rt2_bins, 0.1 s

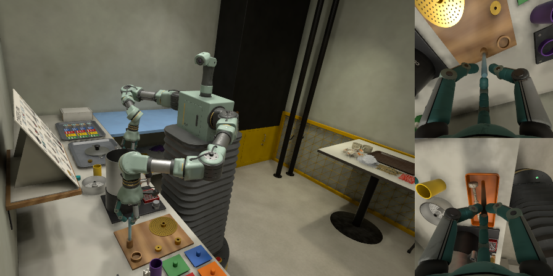R 324 -285 896, 13 -2 -99, -79 60 -12, 9, tips 0 -12 146, 10 6 146, -12 6 146. L 565 275 906, 1 0 -100, -1 100 0, 22, tips 0 19 147, 17 -10 147, -17 -9 146. Base. Camera 909 1035 1573, -63 -69 -35, -77 63 12

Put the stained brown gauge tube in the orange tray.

0 130 136 125 128 128 128 255 128 128 128 128 128 128 128 128 128 128 128 128 128 128 128 215 128 128 128 128 128 128 128 128 128 128 128 128
